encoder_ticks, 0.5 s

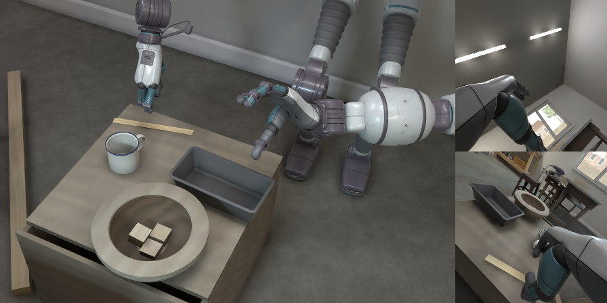R joints -29 61 21 119 32 -21 27, 372 -511 443, -1 0 -100, 99 14 -1, 23, tips 24 27 133, 25 87 135, 8 54 93. L joints 51 23 -65 107 -117 -41 113, 610 -168 674, 90 -42 -9, 2 26 -97, 119, tips 21 14 152, 30 -130 154, 6 -130 154. Torso joints 241. Camera 1464 14 1483, -68 -18 -71, -31 95 5
1719,2743,2284,3399,2414,1809,2352,23,24,27,133,25,87,135,8,54,93,2633,2313,1311,3265,722,1579,3335,119,21,14,152,30,-130,154,6,-130,154,241

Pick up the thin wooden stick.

1780,2736,2210,3354,2397,1832,2346,23,24,28,132,25,89,135,8,54,92,2633,2313,1311,3265,722,1578,3336,119,21,13,152,30,-130,154,6,-130,154,241
